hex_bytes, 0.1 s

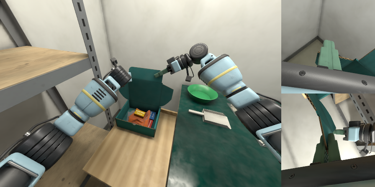R 88 243 500, -81 57 16, -35 -24 -90, 4. L -124 296 554, -20 50 84, 97 0 23, 0. Base. Head -8 36. Camera 525, 0 59 81, 100 0 0

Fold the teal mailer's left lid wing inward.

8007FC7FC7F97ED805FFF800800800800800800FFF800800800800800
